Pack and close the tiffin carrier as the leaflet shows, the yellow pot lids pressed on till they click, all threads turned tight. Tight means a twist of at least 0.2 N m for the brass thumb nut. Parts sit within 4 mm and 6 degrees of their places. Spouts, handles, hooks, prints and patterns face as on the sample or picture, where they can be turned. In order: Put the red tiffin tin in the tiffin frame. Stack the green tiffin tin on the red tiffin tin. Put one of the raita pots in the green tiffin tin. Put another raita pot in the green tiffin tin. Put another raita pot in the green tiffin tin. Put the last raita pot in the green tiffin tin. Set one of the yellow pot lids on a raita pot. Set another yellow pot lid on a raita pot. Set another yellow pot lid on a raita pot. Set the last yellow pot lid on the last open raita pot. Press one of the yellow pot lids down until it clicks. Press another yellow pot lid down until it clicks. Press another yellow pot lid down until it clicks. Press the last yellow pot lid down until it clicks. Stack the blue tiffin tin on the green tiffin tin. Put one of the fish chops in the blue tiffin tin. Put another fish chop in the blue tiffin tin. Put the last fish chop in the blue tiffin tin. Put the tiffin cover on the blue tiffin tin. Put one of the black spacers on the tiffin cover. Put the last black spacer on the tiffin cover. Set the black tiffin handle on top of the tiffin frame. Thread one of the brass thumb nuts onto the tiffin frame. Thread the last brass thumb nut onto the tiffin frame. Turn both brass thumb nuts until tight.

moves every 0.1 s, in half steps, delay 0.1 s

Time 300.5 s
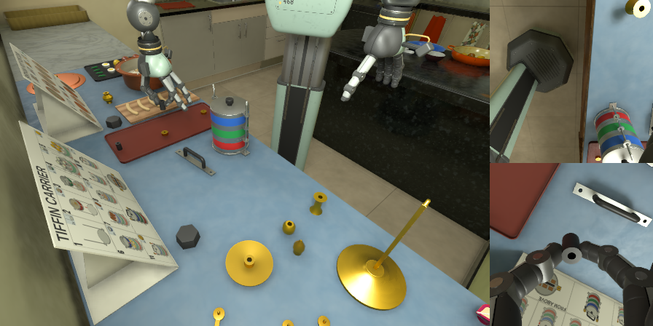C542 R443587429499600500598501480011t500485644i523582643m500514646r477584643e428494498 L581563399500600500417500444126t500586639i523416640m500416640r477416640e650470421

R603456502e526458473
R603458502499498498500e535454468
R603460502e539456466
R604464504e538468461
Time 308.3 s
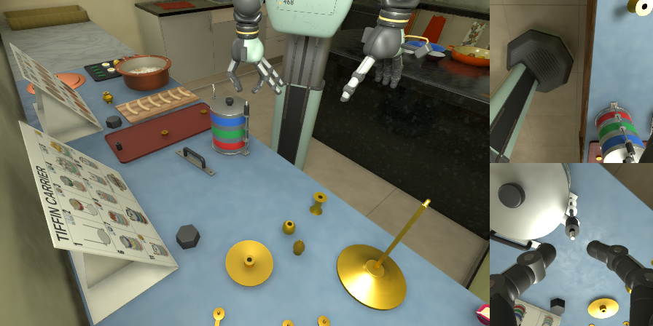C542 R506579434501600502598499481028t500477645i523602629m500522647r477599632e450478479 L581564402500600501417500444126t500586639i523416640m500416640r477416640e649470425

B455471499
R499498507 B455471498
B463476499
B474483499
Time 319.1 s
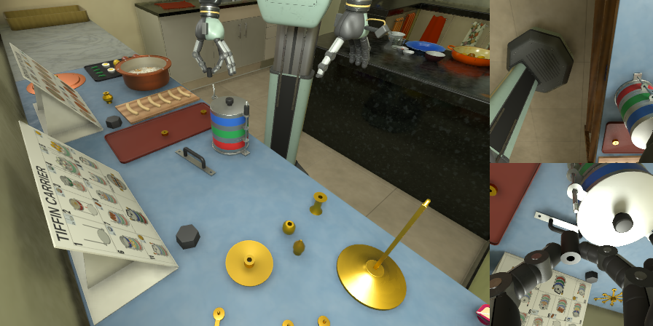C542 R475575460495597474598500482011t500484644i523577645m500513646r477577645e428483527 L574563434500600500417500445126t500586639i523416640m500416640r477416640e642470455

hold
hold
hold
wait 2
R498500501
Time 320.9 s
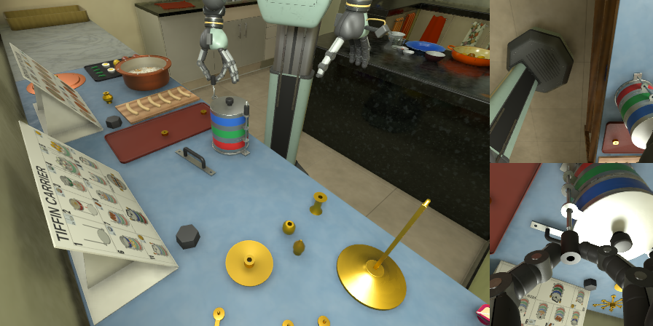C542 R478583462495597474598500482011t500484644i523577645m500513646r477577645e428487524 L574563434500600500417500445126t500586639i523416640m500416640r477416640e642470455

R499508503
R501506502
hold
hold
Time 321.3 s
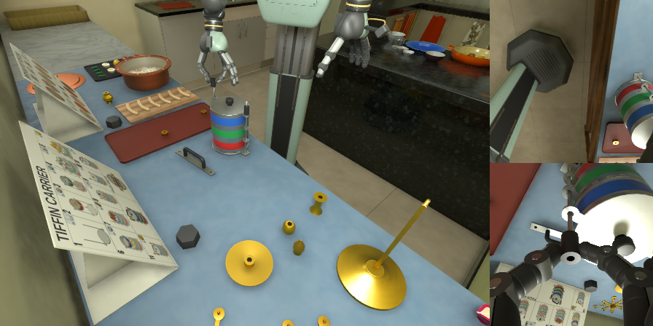C542 R478585462495597474598500482011t500484644i523577645m500513646r477577645e428489523 L574563434500600500417500445126t500585639i523416640m500416640r477416640e642470455

hold
R499512503
R499526503
R499534503
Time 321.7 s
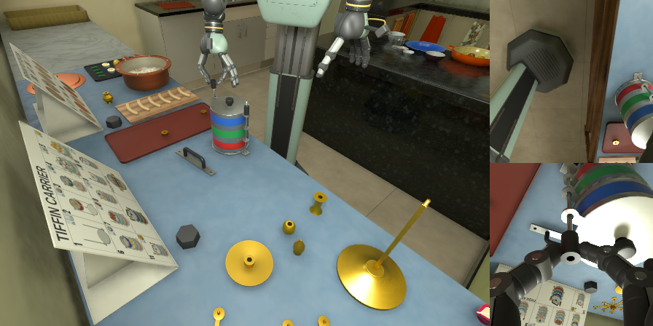C542 R478587462495597474598500482011t500484644i523577645m500513646r477577645e428489523 L574563434500600500417500445126t500586639i523416640m500416640r477416640e642470455

R500534504e502514490
R501526502
R501518502
hold
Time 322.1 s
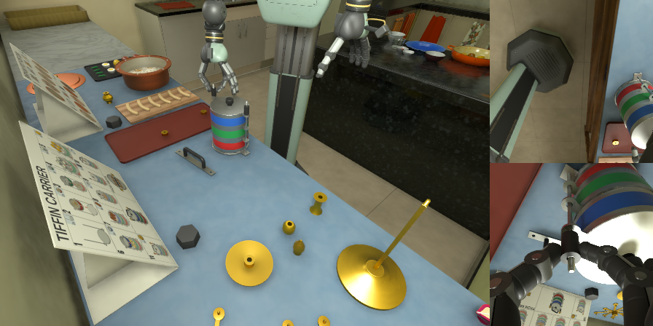C542 R478594462495597474598500482011t500484644i523577645m500513646r477577645e428493521 L574563434500600500417500445126t500586639i523416640m500416640r477416640e642470455

hold
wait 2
Rt500509497m500487495
Rt500503499m500496499
Rt500499500m500501500
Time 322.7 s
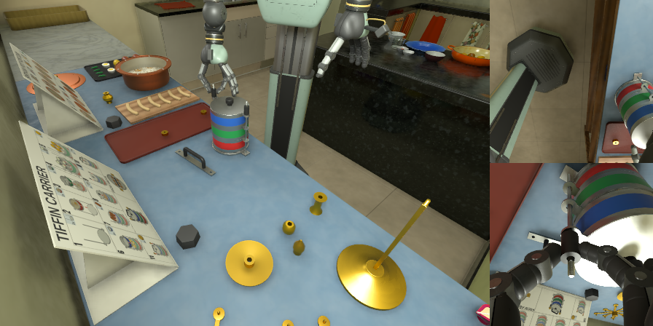C542 R478594462495597474598500482011t500484644i523577645m500513646r477577645e428493521 L574563434500600500417500445126t500585639i523416640m500416640r477416640e642470455

hold
Rt500499500m500500499
Rt500499500m500500499
Rt500496500i500503499m500503500r500503499
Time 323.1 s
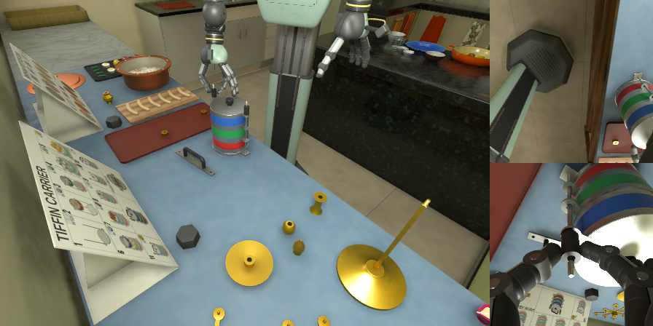C542 R478594462495597474598500482015t500482644i523577645m500515646r477577645e428493521 L574563434500600500417500445126t500586639i523416640m500416640r477416640e642470455

Rt500493500i500510495m500507500r500510495
Ri500513493r500517491
Rt500497500i500517490r500516490
Rr500514490
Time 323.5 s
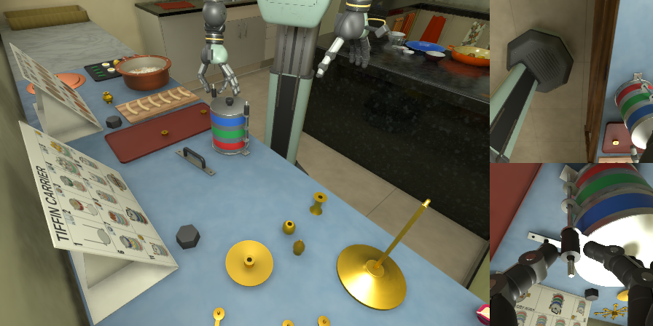C542 R478594462495597474598500482025t500477644i523585641m500520646r477586641e428493521 L574563434500600500417500445126t500586639i523416640m500416640r477416640e642470455

R502492504i500509494r500510492
R501484502i500508494
R499470503
R499456503r500502498
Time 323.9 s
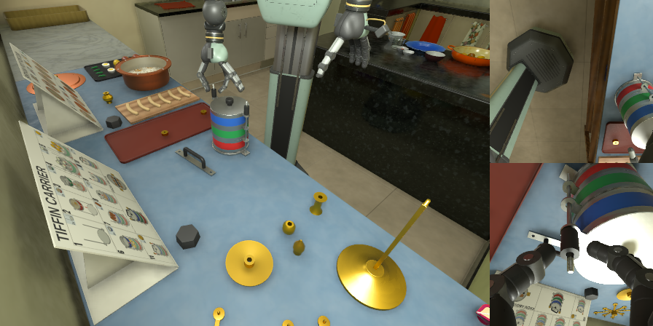C542 R478593462495596474598500482028t500476644i523598633m500522646r477600631e428492521 L574563434500600500417500445126t500585639i523416640m500416640r477416640e642470455

R502444504
R502440504
R501452502
R500470500
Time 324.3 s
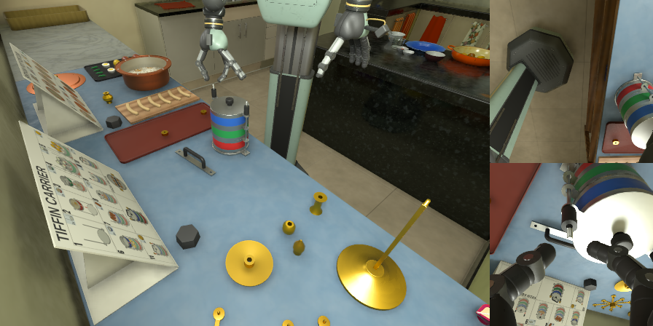C542 R478582462495596474598500482028t500476644i523602630m500522646r477602629e428487524 L574563434500600500417500445126t500586639i523416640m500416640r477416640e642470455

R500492500
R499506503
R499508503
hold
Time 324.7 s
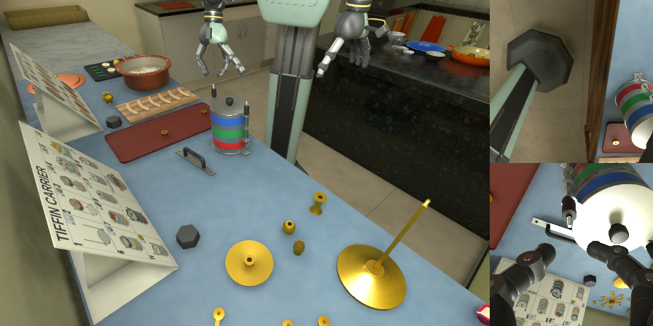C542 R478579462495597474598500482028t500476644i523602630m500522646r477602629e428486525 L574563434500600500417500445126t500586639i523416640m500416640r477416640e642470455

hold
R502498504
hold
hold
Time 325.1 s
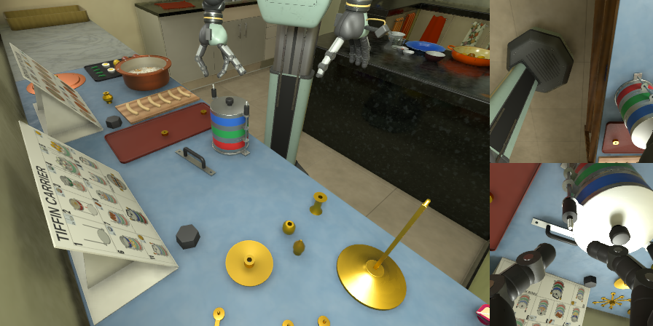C542 R478579462495597474598500482028t500476644i523602630m500522646r477602629e428486525 L574563434500600500417500445126t500586639i523416640m500416640r477416640e642470455

Rt500498501i500499500m500503501r500499501
Rt500485505i500492506m500515504r500492506
Rt500470505i500483512m500529504r500482513
Rt500456501i500477514m500543500r500475515
Rt500459497i500478512m500540497r500478512
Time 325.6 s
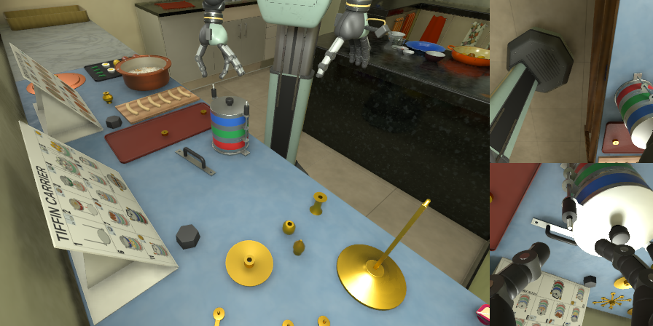C542 R478579462495597474598500482051t500466648i523596635m500534650r477596634e428486525 L574563434500600500417500445126t500585639i523416640m500416640r477416640e642470455

Rm500526496r500486507
Rt500484496i500493503m500513497
hold
hold
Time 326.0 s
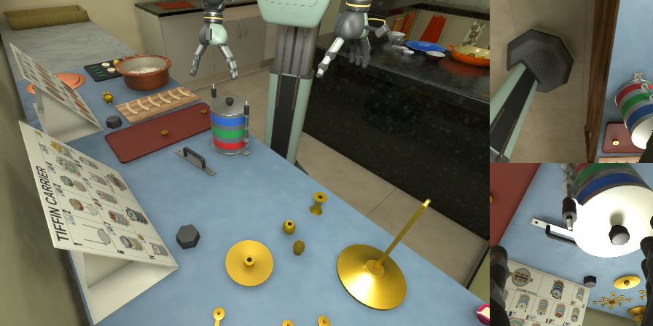C542 R478579462495597474598500482126t500428646i523575646m500572647r477575646e428486525 L574563434500600500417500445126t500585639i523416640m500416640r477416640e642470455

R494500494500498500500t500502499i500496500m500497500r500495500e504496498
R485502485500496500500t500506499i500492500m500493500r500492500
R477506474504490503500t500509499i500490500m500490500r500490500
R471510466506482503500t500510499i500489500m500489499r500490500
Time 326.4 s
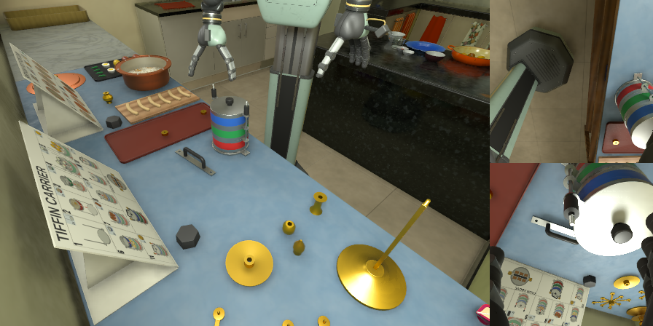C542 R476580460495597474599500483125t500428646i523570647m500571647r477570647e428486525 L574563434500600500417500445126t500585639i523416640m500416640r477416640e642470455

R468514461507474505500t500509500i500489500m500489500r500489500
R468516461507472505500t500508500i500489500m500489500r500489500
R468516461507470505500t500507500i500489500m500489500r500488500
R469518462507470505500t500506500i500489500m500489500r500488500
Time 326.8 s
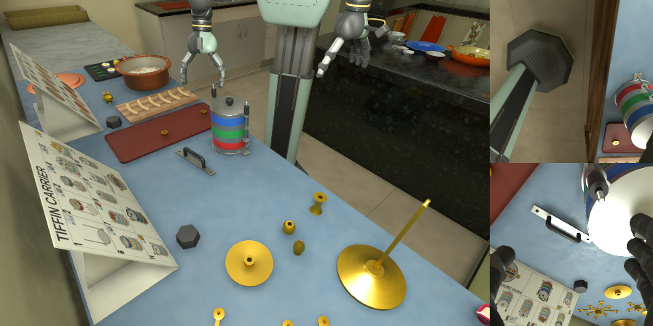C542 R469583451496598479600504501101t500438645i523557647m500557647r477557647e430488521 L574563434500600500417500445126t500586639i523416640m500416640r477416640e642470455

R469520462507472505500t500507500i500488500m500489500r500488500
R470522461506472503500t500508500i500488500m500489500r500488500e524506465
R470526464508470502500t500509500i500488500m500488500r500488500
R471528468506470503500t500509500i500488500m500488500r500488500
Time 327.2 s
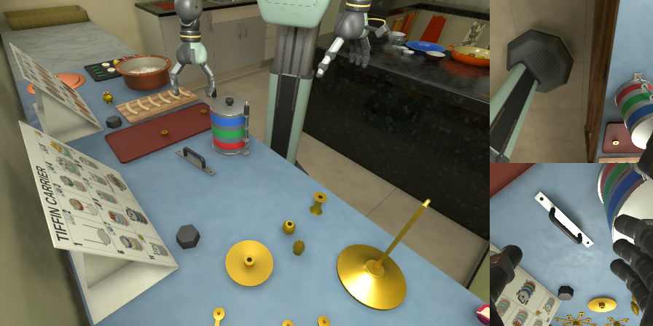C542 R463588442498599485597506523081t500445645i523544647m500545647r477543647e433489515 L574563434500600500417500445126t500586639i523416640m500416640r477416640e642470455

R474532468506470503500t500510500i500488500m500488500r500488500
R475536470508470502500t500510500i500488500m500488500r500488500
R476538472508470502500t500510500i500495500m500490500r500495500
R478540476505470502500t500510500i500495500m500495500r500495500e524540465
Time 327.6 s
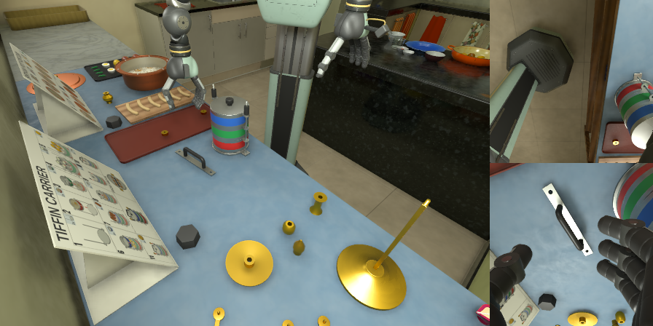C542 R457595435499600491589505545058t500455646i523530647m500531647r477530647e439493508 L574563434500600500417500445126t500586639i523416640m500416640r477416640e642470455

R482544478505470502500t500511500i500496500m500496500r500497500e523546467
R484548483507472501500t500512499e530548463
R489546488507472501500t500505500i500499500m500499500r500499500e533550464
R491544491505476502500t500504498i500497499m500497499r500497499
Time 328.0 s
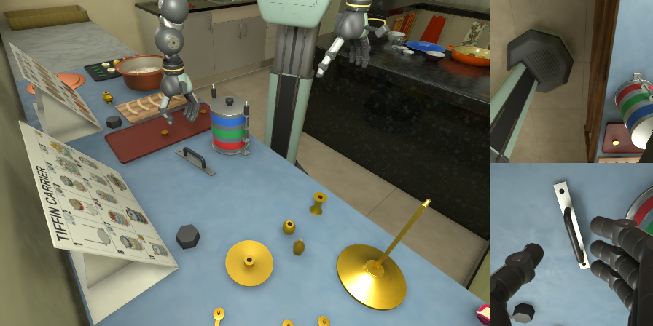C542 R452605429500600496577503564041t500466646i523525647m500525647r477525647e444501500 L574563434500600500417500445126t500586639i523416640m500416640r477416640e642470455

R494542494504482500500t500502500i500499500m500499500r500499500
R496538497502486499500t500505500e518542483
R498528501t500503500i500499500m500499500r500499500e511536494
R498518505t500508498i500496499m500496499r500496499e506520494
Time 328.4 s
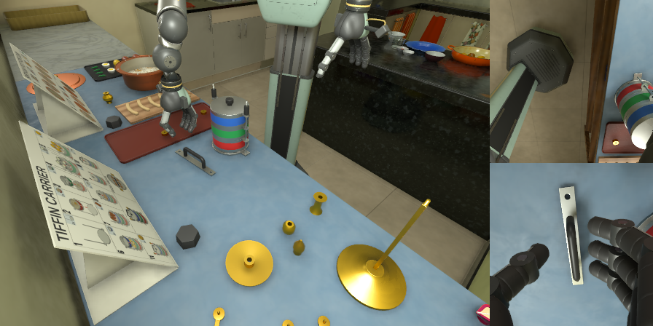C542 R451615427500600500566500575035t500471645i523523646m500523647r477524646e449510496 L574563434500600500417500445126t500585639i523416640m500416640r477416640e642470455

Rt500502500i500501500m500501500r500501500e506510494 Le495500498
Rr500501500
hold
R501496502500500500500
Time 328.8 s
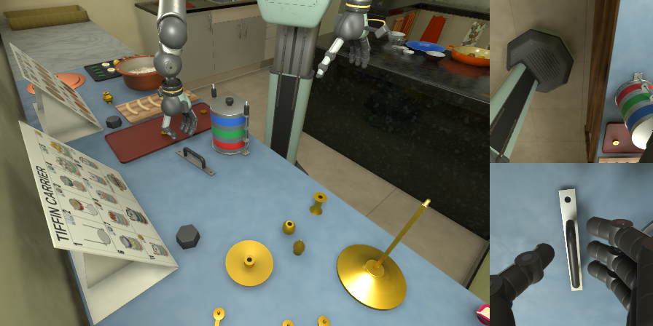C542 R451618428500600500566500575030t500475644i523523646m500523646r477523646e449512496 L574563434500600500417500445126t500585639i523416640m500416640r477416640e642470455

hold
R501500502
R510502493
R523510483
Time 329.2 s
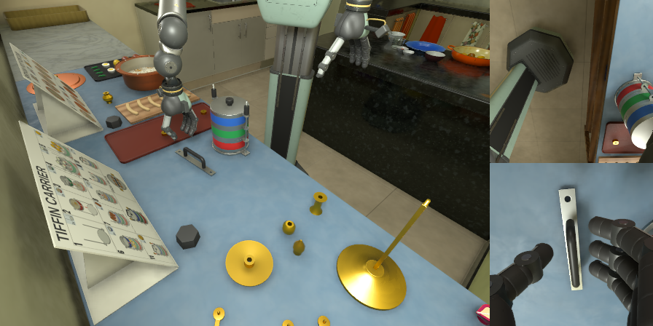C542 R451617427500600500566500575032t500474645i523524646m500524647r477523646e449512495 L574563434500600500417500445126t500585639i523416640m500416640r477416640e642470455

R540524469
R547536461499498503500
R540544469
R525544482
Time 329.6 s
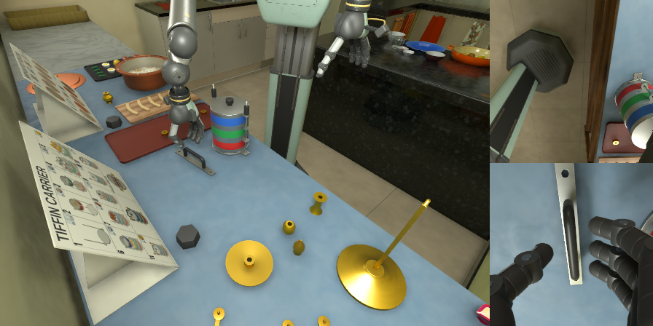C542 R458623421500600500565500576032t500474645i523524646m500524647r477523646e460518489 L574563434500600500417500445126t500585639i523416640m500416640r477416640e642470455

R511534494
R502522504
R498510505
hold
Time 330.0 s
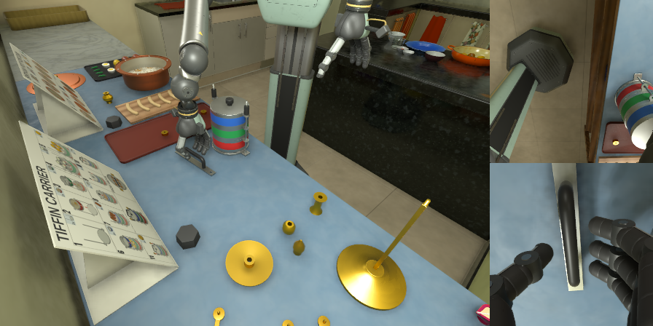C542 R462631418499600500565500576032t500474645i523524646m500524647r477523646e468526487 L574563434500600500417500445126t500585639i523416640m500416640r477416640e642470455

hold
hold
hold
R499498507
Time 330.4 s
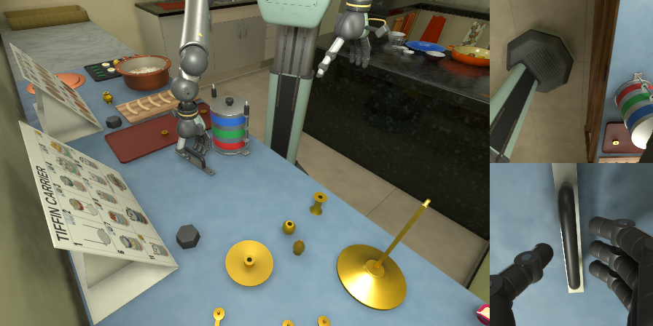C542 R462631418499600500565500576032t500474645i523524646m500524647r477523646e468526487 L574563434500600500417500445126t500585639i523416640m500416640r477416640e642470455

R498498508
hold
R501498506
hold
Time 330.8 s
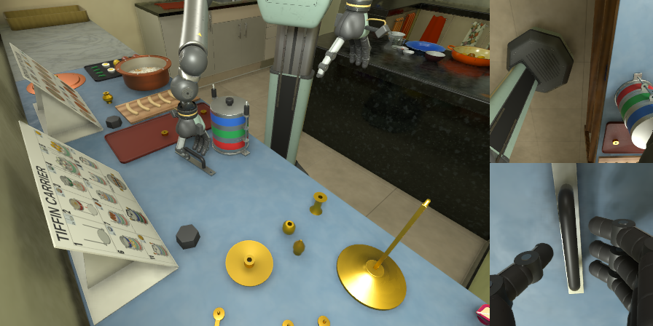C542 R461631418499600500565501576032t500474645i523524646m500524647r477523646e467526487 L574563434500600500417500445126t500585639i523416640m500416640r477416640e642470455

hold
Rt500502500i500499500m500498500r500499500
Rt500505500i500495500m500495500r500496500
hold
Rt500505500i500495500m500495500r500496500
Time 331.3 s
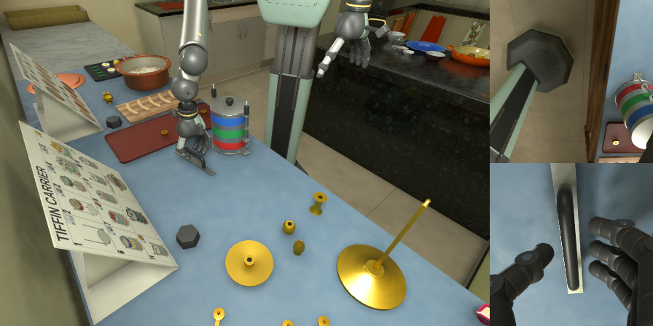C542 R462631418499600500565500576029t500475645i523523646m500522647r477523646e467526487 L574563434500600500417500445126t500585639i523416640m500416640r477416640e642470455

Rt500505500i500495500m500495500r500496500
Rt500505500i500495500m500495500r500496500
Rt500505500i500495500m500495500r500496500
Rt500505500i500495500m500495500r500496500
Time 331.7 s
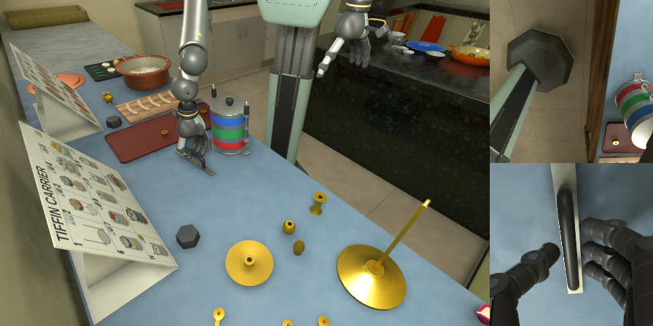C542 R462631418499600500565500576018t500481645i523517647m500517647r477518646e467526487 L574563434500600500417500445126t500586639i523416640m500416640r477416640e642470455

Rt500505500i500495500m500495500r500496500
Rt500505500i500495500m500495500r500496500
Rt500499500i500498500m500499500r500496500
Rt500499500i500500499r500496501
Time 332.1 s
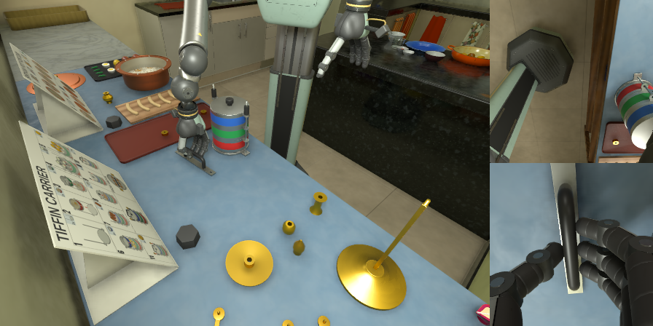C542 R462631418499600500565500576010t500485645i523513647m500513647r477514646e467526487 L574563434500600500417500445126t500585639i523416640m500416640r477416640e642470455

Rt500502499i500499499m500498499r500501500
Rt500509497i500496499m500495498r500499499
Rt500515494i500493498m500493497r500496497
Rt500518493i500490497m500491497r500492497
